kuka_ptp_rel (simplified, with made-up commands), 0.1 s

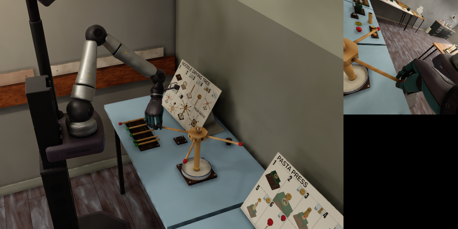R joints -57 42 -56 109 1 65 134, 422 -14 1004, 13 -11 -99, -62 -79 0, 7, tips 13 37 126, 22 57 126, 3 62 125, -11 59 121, -28 66 109. Torso joints 740. Base. Camera 14 -1545 2115, 24 80 -55, 96 -30 0

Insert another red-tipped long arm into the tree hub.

PTP_REL {A1 0.77, A2 0.57, A3 0.05, A4 -0.89, A5 0.76, A6 1.09, A7 0.55}
GRIP(0.0)
SET_thumb({thumb_x -1.2, thumb_y -6.1, thumb_z 1.3})
SET_middle({middle_x 0.2, middle_y 0.4, middle_z 1.5})
